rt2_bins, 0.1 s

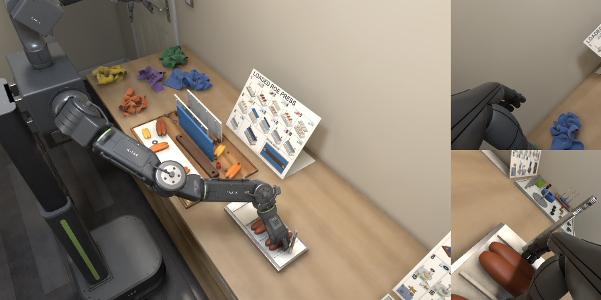R 487 -666 52, 0 0 -100, 4 -100 0, 57, tips 13 3 104, 20 73 105, 6 74 105, -8 35 49, -18 34 45. L 512 345 452, 20 -2 -98, -98 9 -20, 81, tips 13 10 103, 18 -89 104, 3 -90 105, -11 -90 102, -24 -88 86. Base. Camera 11 -1053 1082, 39 58 -71, 83 -56 0

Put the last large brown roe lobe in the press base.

0 125 136 137 129 126 133 80 128 129 128 128 128 128 128 127 128 128 128 129 128 128 129 128 128 128 128 128 128 0 128 128 128 128 128 128 128 128 128 128 128 128 128 128 128 128 128 128
